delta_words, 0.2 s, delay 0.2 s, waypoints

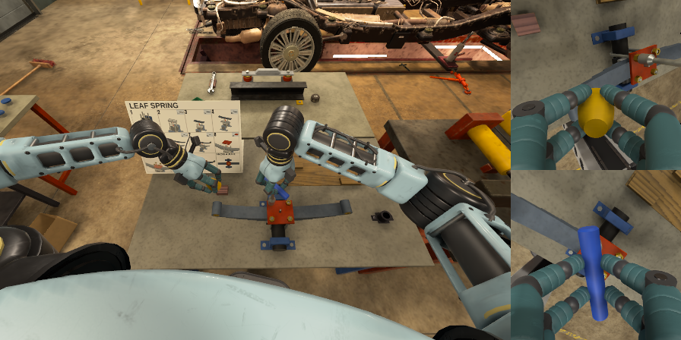R 56 489 265, 1 100 0, 81 0 59, 11, tips 18 -17 131, 19 11 130, -19 15 131, -19 -13 130. L -126 507 273, 47 88 -4, 86 -47 -20, 7, tips 18 11 130, 19 -12 129, -19 -11 130, -19 11 129. Base. Head 12 57. Camera 775, 0 84 54, 100 0 0

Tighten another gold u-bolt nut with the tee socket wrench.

R left 1 up 2 ccw 36 close 11t500529484i500466477m499458468r500534477 L right 0 tipaway 1 close 7t497477488i503536473m503536474r503465475 B500500500 E499500
